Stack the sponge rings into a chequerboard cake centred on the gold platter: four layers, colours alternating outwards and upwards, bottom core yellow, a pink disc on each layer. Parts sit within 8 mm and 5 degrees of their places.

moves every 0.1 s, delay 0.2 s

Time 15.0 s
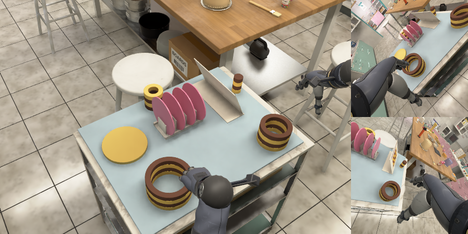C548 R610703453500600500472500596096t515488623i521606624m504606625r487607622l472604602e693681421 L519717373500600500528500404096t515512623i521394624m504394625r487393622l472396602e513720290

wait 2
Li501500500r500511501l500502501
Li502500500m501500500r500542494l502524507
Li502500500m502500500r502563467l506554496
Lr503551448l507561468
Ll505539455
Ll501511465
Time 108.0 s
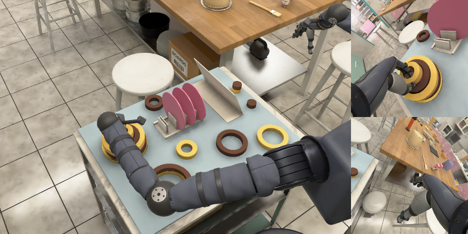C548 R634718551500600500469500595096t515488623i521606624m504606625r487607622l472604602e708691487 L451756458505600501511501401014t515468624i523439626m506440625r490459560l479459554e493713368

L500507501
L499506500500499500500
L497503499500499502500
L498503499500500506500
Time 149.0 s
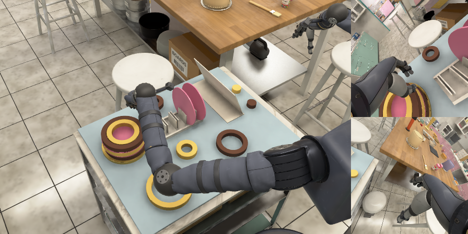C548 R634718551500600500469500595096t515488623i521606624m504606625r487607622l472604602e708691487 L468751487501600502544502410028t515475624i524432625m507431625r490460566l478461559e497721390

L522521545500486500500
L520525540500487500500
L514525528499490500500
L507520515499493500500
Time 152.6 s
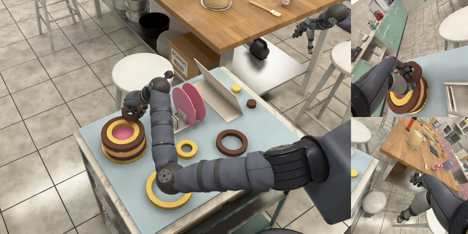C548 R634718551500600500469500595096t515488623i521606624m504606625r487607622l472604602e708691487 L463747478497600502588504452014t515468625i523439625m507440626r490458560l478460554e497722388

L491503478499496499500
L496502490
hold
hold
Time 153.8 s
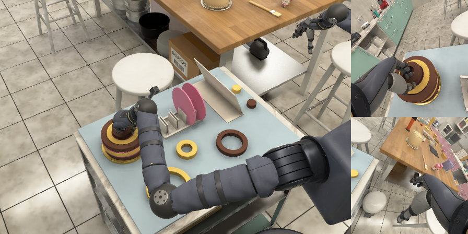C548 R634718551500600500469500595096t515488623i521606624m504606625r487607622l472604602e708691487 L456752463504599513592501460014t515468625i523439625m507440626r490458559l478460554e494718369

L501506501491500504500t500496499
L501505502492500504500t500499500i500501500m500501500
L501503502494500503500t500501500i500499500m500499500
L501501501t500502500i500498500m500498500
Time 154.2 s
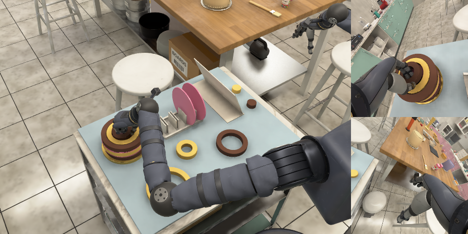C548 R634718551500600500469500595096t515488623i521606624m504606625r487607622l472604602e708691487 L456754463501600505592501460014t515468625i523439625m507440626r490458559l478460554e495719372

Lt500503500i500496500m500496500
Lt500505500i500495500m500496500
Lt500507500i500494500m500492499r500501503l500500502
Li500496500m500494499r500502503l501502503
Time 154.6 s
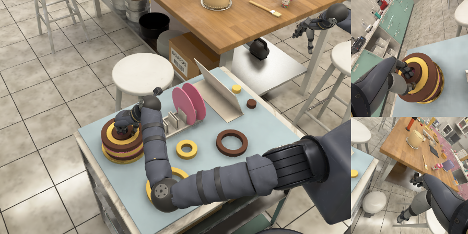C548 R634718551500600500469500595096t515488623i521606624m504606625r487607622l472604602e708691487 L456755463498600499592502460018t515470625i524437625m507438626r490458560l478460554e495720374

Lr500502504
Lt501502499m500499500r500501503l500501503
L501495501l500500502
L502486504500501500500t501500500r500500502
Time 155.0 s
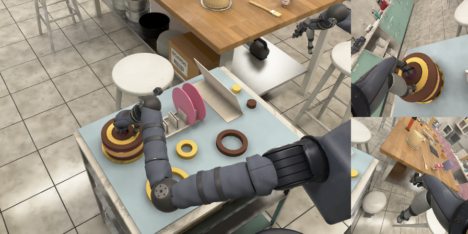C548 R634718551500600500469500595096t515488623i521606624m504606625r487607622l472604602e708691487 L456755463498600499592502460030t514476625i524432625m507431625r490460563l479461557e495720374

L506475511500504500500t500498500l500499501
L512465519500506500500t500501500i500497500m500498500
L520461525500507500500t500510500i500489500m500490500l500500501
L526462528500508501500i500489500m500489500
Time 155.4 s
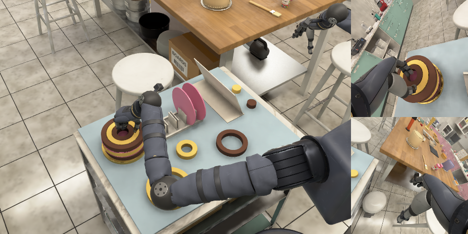C548 R634718551500600500469500595096t515488623i521606624m504606625r487607622l472604602e708691487 L458749465498600500590502457031t515477624i524431625m507430625r490460565l479461559e494719377

L531466529501509501500
L535471529501509501500
L538476529501509501500
L541480530501509501500
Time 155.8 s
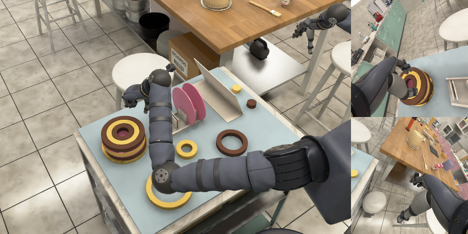C548 R634718551500600500469500595096t515488623i521606624m504606625r487607622l472604602e708691487 L468733477497600500585503447050t515486624i524421625m507420625r490460566l479461560e495718389

L543484530500509500500
L544488530501508500500e511498532
L544492531501508501500e513498531
L545495531501509501500e515500530
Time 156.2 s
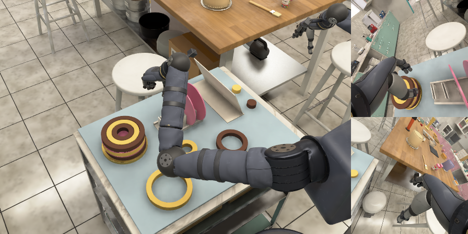C548 R634718551500600500469500595096t515488623i521606624m504606625r487607622l472604602e708691487 L483725488496600502578505437052t515487624i524420625m507419625r490460566l479461560e499717403

L545498531501509500500
L544502531500508500500
L544504531500508500500
L544506532500508499500
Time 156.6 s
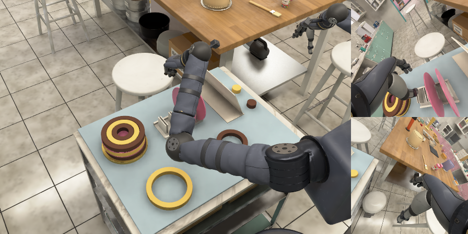C548 R634718551500600500469500595096t515488623i521606624m504606625r487607622l472604602e708691487 L505722503495600504568506427052t515487624i524420625m507419625r490460566l479461560e506717417

L543509532500507499500
L542512532500507499500
L541515531500508499500
L541518531500508499500
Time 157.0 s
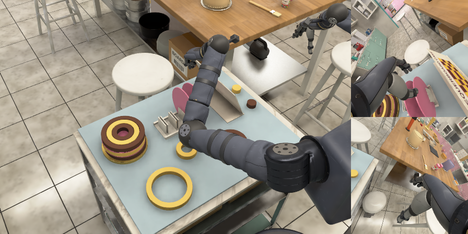C548 R634718551500600500469500595096t515488623i521606624m504606625r487607622l472604602e708691487 L525725517496600503559505419052t515487624i524420625m507419625r490460566l479461560e516718430

L540520531500507499500e526499520
L538522530499507499500
L537526528499507499500
L536531526500507499500
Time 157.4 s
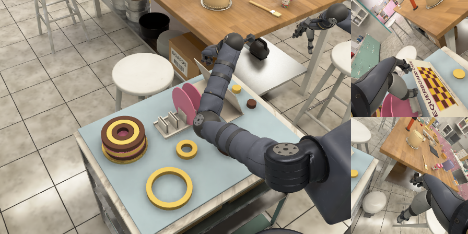C548 R634718551500600500469500595096t515488623i521606624m504606625r487607622l472604602e708691487 L543732531498600502550503413052t515487624i524420625m507419625r490460566l479461560e528718439

L535535523500507499500
L533539519500507499500
L529542514500507500500
L526544509500507500500
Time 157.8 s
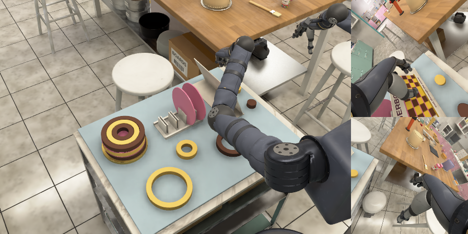C548 R634718551500600500469500595096t515488623i521606624m504606625r487607622l472604602e708691487 L559745542499600501540501408052t515487624i524420625m507419625r490460566l479461560e541719446

L520539504500506499500
L512530499500505499500
L505517498
hold
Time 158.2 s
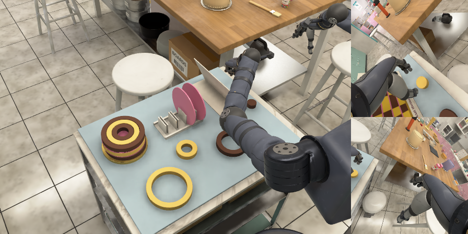C548 R634718551500600500469500595096t515488623i521606624m504606625r487607622l472604602e708691487 L570761546500600500531500405052t515487624i524420625m507419625r490460566l479461560e551723447

hold
L500500500
hold
L500501500
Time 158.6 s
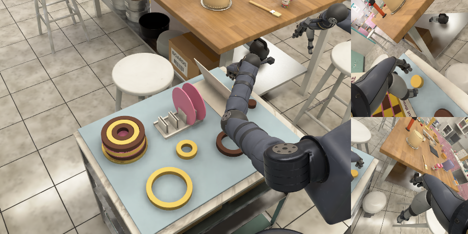C548 R634718551500600500469500595096t515488623i521606624m504606625r487607622l472604602e708691487 L572767546500600500528500404052t515487624i524420625m507419625r490460566l479461560e551725446

L500507500
L500513500t500494500i500505500m500505500
L500515500
L500514500i500505500m500505500
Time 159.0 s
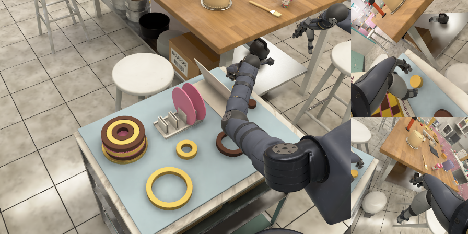C548 R634718551500600500469500595096t515488623i521606624m504606625r487607622l472604602e708691487 L572769546500600500528500404052t515487624i524420625m507419625r490460566l479461560e552726446

L500510500t500496500i500505500m500505500
L500505500t500497500i500505500m500505500
L500502500t500497500i500505500m500505500
Lt500501500i500501500m499500500
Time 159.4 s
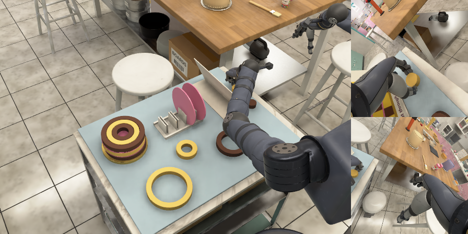C548 R634718551500600500469500595096t515488623i521606624m504606625r487607622l472604602e708691487 L572775546500600500528500404039t515481624i524427625m507426625r490460566l479461560e553727446

Lt500496500i500501500m499501500r500499499l500500499
Lr500500498l501500497
L499498500t500494499m500503499r500500497
L498489501i500503499r500500497l501500497e494493502
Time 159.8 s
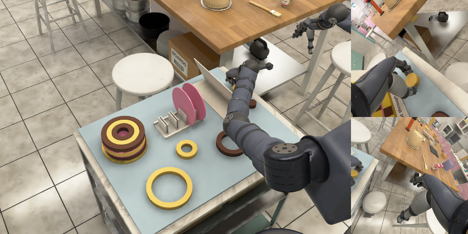C548 R634718551500600500469500595096t515488623i521606624m504606625r487607622l472604602e708691487 L572775546500600500528500404038t515481624i524428626m506428625r490460565l479461559e553727446

L497478502500501500500l500499498e492490503
L492464504500503500500r499499498
L486455504500504500500l500499499
L479450502500504500500
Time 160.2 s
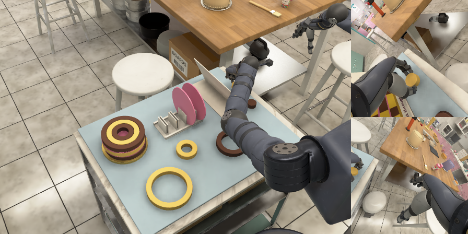C548 R634718551500600500469500595096t515488623i521606624m504606625r487607622l472604602e708691487 L571770547500600500528500404036t515479624i524429625m506428625r491460562l479461556e551725446

L475452498500503500500
L469455493500503500500
L466459488500503500500
L462463484500503500500
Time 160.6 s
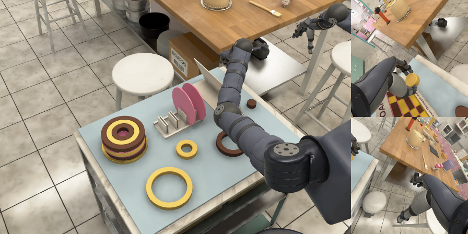C548 R634718551500600500469500595096t515488623i521606624m504606625r487607622l472604602e708691487 L563750547500600500523500403035t515479624i524429625m506429625r490459561l479460555e544718448

L460467481500503500500e468489487
L458471478500503500500
L457476476499504500500
L456480474499504500500
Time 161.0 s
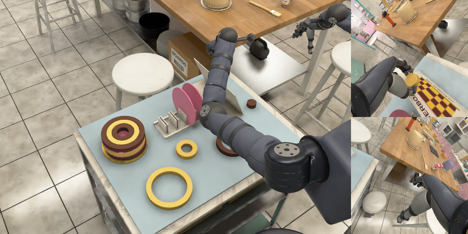C548 R634718551500600500469500595096t515488623i521606624m504606625r487607622l472604602e708691487 L545732540500600501518501402035t515479624i524429625m506429625r490459561l479460555e532713444

L455481473500503499500
L455484472500503499500
L455487471499504500500
L455489470499504500500
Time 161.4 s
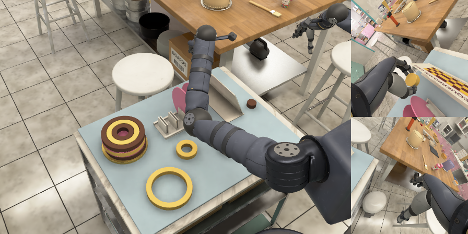C548 R634718551500600500469500595096t515488623i521606624m504606625r487607622l472604602e708691487 L525723529500600501512501401035t515479624i524429625m506429625r490459561l479460555e519711435

L455491469500504500500
L455493469500505500500t501496500i499502500
L455495468500505500500
L455498468499505500500
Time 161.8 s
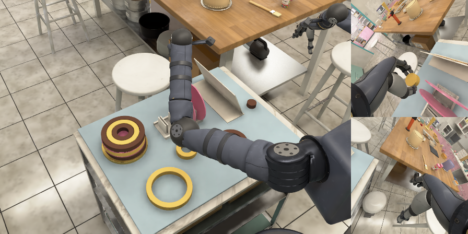C548 R634718551500600500469500595096t515488623i521606624m504606625r487607622l472604602e708691487 L508719517500600500507500400035t515479624i524429625m506429625r490459561l479460555e508710424

L456500468499505500500
L457503467500506500500
L457506466500506500500e486496472
L458510466500505500500
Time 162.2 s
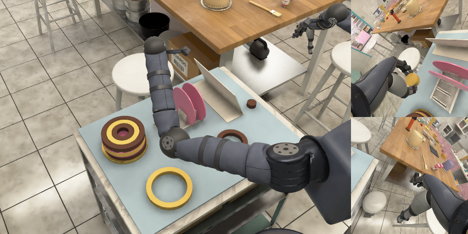C548 R634718551500600500469500595096t515488623i521606624m504606625r487607622l472604602e708691487 L488718504500600500499500400035t516479624i523429625m506429625r490459561l479460555e500709413

L460515466500505500500
L462520466500506500500
L465524466499506500500
L469529467499505500500
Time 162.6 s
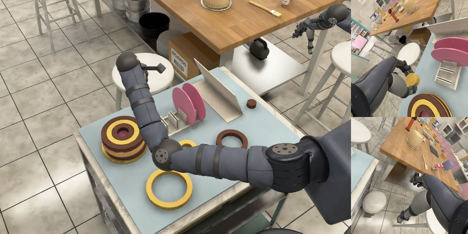C548 R634718551500600500469500595096t515488623i521606624m504606625r487607622l472604602e708691487 L468724487500600500489500401035t516478624i523429625m506429625r490459561l479460555e495708401

L472534468500505500500
L477538470500505500500
L483538474500505500500
L489530481
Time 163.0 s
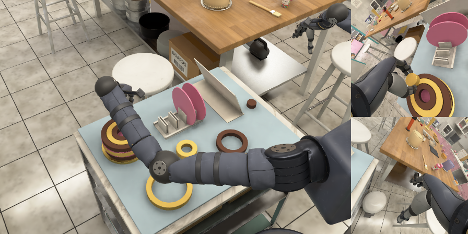C548 R634718551500600500469500595096t515488623i521606624m504606625r487607622l472604602e708691487 L454737473500600500481500402035t516478624i523429625m506429625r490459561l479460555e493710392

L494521488500502500500
L497511495
L500503499
hold
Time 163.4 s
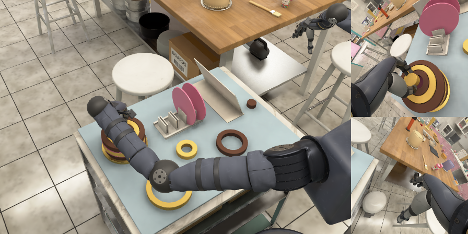C548 R634718551500600500469500595096t515488623i521606624m504606625r487607622l472604602e708691487 L450749466500600500477500403035t516478624i523429625m506429625r490459561l479460555e493714386

hold
L499502500498500496500
L499504501497500491500
L499505502497500489500
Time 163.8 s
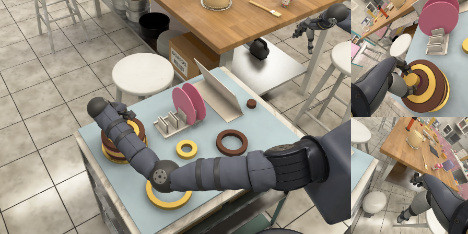C548 R634718551500600500469500595096t515488623i521606624m504606625r487607622l472604602e708691487 L450749466500600500477500403035t516478624i523429625m506429625r490459561l479460555e493714386

L499505502497500490500
L500505501498500494500t499496499i500502500m500502500
L500504500
L499503500500500501500
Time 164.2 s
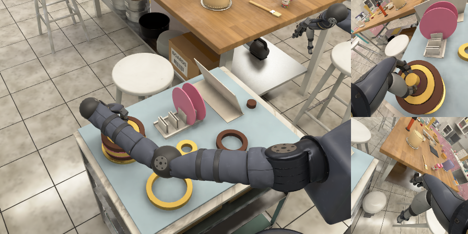C548 R634718551500600500469500595096t515488623i521606624m504606625r487607622l472604602e708691487 L450752466516599495477499403035t516478624i523429625m506429625r490459561l479460555e494711396

L497502500500500503500
L499504500501500506500
L502505499502500509500t500498500m500501500
L504504499502500509500t500499500i500501500
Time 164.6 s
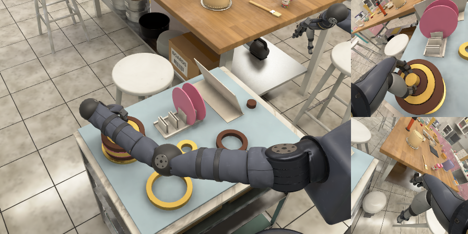C548 R634718551500600500469500595096t515488623i521606624m504606625r487607622l472604602e708691487 L449753466514599495476499403034t515478624i523429625m506429625r490459561l479460555e495710398

L503502499502500506500t500501500i500499500m500499500
Lt500502500i500497500m500498500
Lt500503500i500496500m500496500
L500500500500500500500t500504500i500495500m500495500
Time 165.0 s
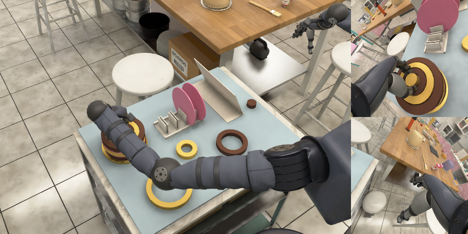C548 R634718551500600500469500595096t515488623i521606624m504606625r487607622l472604602e708691487 L450755466503600498477499403036t515479624i523428626m506428626r490459561l479460555e494715389

Lt500506500i500493500m500493500r500500502l500500502
Li500495500l500501502
Lr500500502l500501503
Lr500500502
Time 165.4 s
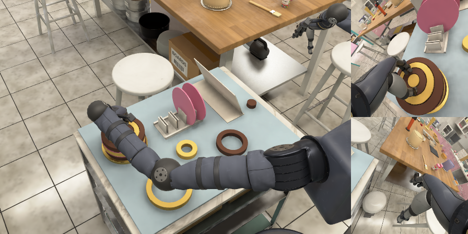C548 R634718551500600500469500595096t515488623i521606624m504606625r487607622l472604602e708691487 L450755466503600498477499403046t515483624i523423626m506423626r490459561l479460556e494716389

L502498501500501500500r500500502
L505493502500502501500r500500502l501500501
L513487506501505501500t500492500i500507500m500507500r500500502l501500501
L527482512502510502500t500488500i500512500m500513500
L538480517503513504500t500488500i500512500m500513500
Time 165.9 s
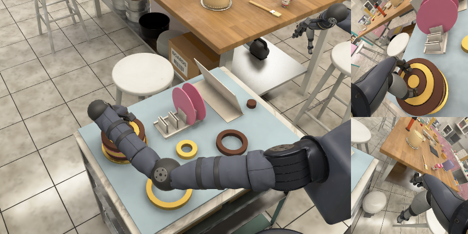C548 R634718551500600500469500595096t515488623i521606624m504606625r487607622l472604602e708691487 L450754466503600498476499403052t515486624i524420626m506420626r490459565l478461558e494715389

L543480519503515504500t500490500i500512500m500511500e500501498
L544479519503516503500t500495500i500506500
L544480519503516503500i500504500
L545481520503515503500
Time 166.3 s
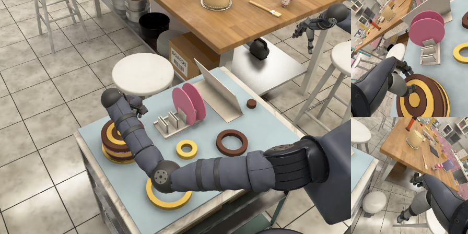C548 R634718551500600500469500595096t515488623i521606624m504606625r487607622l472604602e708691487 L465746473497600502458501409025t515474624i524433626m506434626r490459566l479461559e494716387

L545482520503515503500t501497499i500503499m500503499r500500499l500500499
L545482520503515503500t500499500i500501500m500501500r500501500l500500501
L545483521503515504500t500498499i500501499m500501499l501500500
L545485521503515504500t500497499i500501499m500501499r500500498l500500498
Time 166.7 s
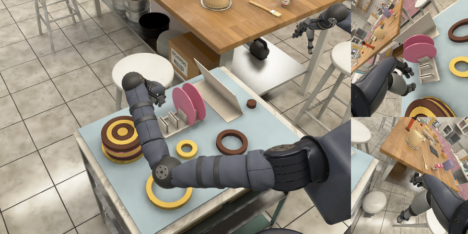C548 R634718551500600500469500595096t515488623i521606624m504606625r487607622l472604602e708691487 L482738480493600507441501420019t515471624i524437626m506437626r490459566l479461559e496717392

L544488520503515503500t500499500i500499500m500499500r500499500l501500500
L539492517503513503500t500500501r500500501l500500501
L529498513502509502500
L517502507502506501500
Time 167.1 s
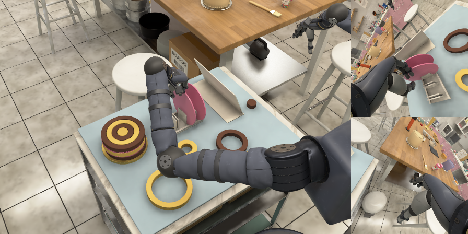C548 R634718551500600500469500595096t515488623i521606624m504606625r487607622l472604602e708691487 L504731491489598514422500437014t515468623i524439625m506439625r490460565l479461558e499718402

L507503502
L501501500
hold
hold
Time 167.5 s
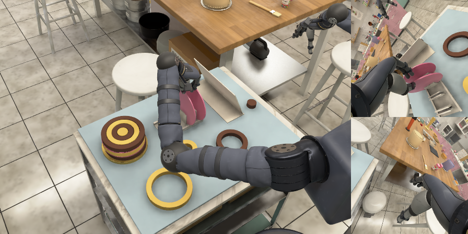C548 R634718551500600500469500595096t515488623i521606624m504606625r487607622l472604602e708691487 L513731494488598518416500446016t515469624i524438625m506438625r490460566l479461560e501719406

L499508503
L498517505t500496500i500504500m500504500
L498520504t500495500m500505500
L498518503t500495500i500505500m500505500
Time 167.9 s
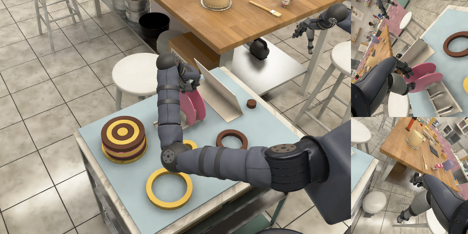C548 R634718551500600500469500595096t515488623i521606624m504606625r487607622l472604602e708691487 L512731495489598518416500445016t515469624i524438625m506438625r490460566l479461560e501719406

L498513502t500495500i500505500m500505500
L499508501t500496500i500505500m500505500
Lt500496500i500505500m500505500
L500501500t500499500i500503500m500501500
